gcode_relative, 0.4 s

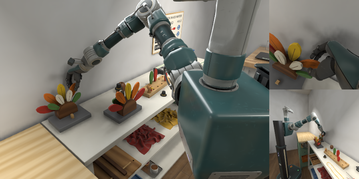R 544 -517 153, 19 12 -98, 76 -65 7, 26, tips 15 26 125, 24 67 125, 7 67 126, -10 40 63, -21 39 58. Base. Camera 244 363 619, -2 -88 -48, -100 2 0

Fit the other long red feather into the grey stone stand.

G91 G1 X-15.9 Y-14.0 Z22.5 A-0.2 B0.2 C-0.1 S26.0
M100 (ring) 0.1 0.0 2.5
